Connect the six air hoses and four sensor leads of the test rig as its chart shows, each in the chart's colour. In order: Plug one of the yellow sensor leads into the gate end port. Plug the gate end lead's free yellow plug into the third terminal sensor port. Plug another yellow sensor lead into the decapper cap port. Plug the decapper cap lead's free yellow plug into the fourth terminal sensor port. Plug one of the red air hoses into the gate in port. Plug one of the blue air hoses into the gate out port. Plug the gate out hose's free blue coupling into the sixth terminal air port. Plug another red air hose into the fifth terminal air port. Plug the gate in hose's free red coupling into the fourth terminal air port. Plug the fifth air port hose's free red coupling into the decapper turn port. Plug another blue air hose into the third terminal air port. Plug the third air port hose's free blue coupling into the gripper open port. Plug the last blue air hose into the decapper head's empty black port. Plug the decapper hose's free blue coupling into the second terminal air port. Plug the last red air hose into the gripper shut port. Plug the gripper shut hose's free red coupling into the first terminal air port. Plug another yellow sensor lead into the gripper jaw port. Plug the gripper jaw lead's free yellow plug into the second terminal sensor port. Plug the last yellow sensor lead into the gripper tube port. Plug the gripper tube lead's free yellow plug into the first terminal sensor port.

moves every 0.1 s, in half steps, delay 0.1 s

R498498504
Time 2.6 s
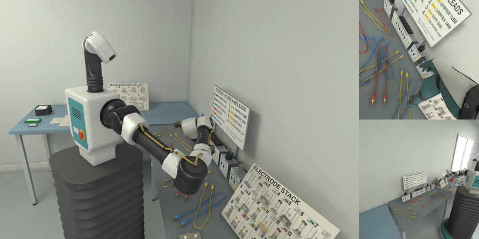C521 R528646509500600500570500571096t515488623i521606624m504606625r487607622l472604602e508606413

Rm500498500
Ri498500500m500481499r500489501l500498501
Ri496500500m500456485r500458494l502476507
Ri495500500m502444462r502436467l506446496
Rm502457456r503448447l507438468
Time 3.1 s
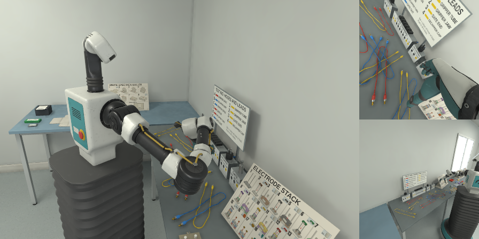C521 R528646509500600500570500571076t515488623i517605624m505554601r488552605l476565606e508607413

Ri498500500m502481467r502476454l504461454
Rr501496475l502487462
Rm500499493l500501484
Rm500500496r500500498l501500495
Rr500500498
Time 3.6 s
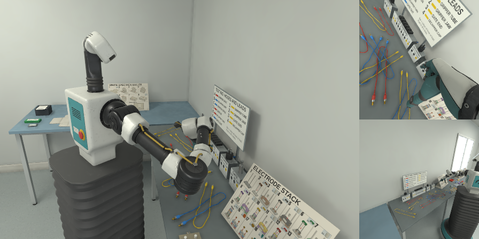C521 R528646509500600500570500571072t515488623i516605624m506544576r490540568l478539562e508607413

R494498506502502502500l500500498
R490498510506502506500
R485500517510504510500l500500499
R479500523515508515500
R473500529519510521500
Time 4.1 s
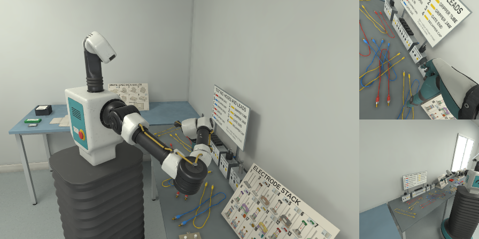C521 R525646512494600507573500569072t515488623i516605624m506544575r490540566l478539560e507608413

R469498535523512525500
R465494539527514529500
R460492545531518537500
R456488548534522543500
R454484550538524549500
